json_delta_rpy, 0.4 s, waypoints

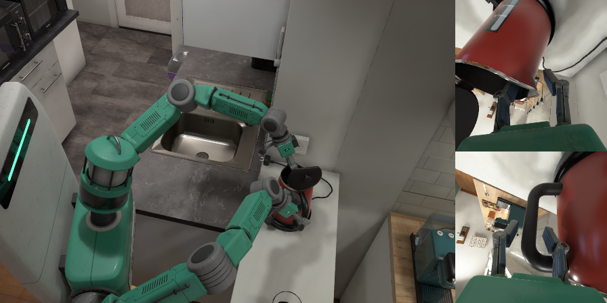R 690 58 327, 71 1 -70, -2 100 0, 46. L 687 239 364, 41 -28 -87, -1 95 -31, 45. Base. Camera 281 -733 1480, 11 69 -72, 99 -10 5

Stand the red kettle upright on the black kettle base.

{"right": {"position": {"x": -6.0, "y": -0.8, "z": 5.0}, "rotation": {"roll": -0.3, "pitch": -0.1, "yaw": 0.2}}, "left": {"position": {"x": -4.3, "y": 2.9, "z": 7.5}, "rotation": {"roll": -0.1, "pitch": 0.3, "yaw": 0.1}}}
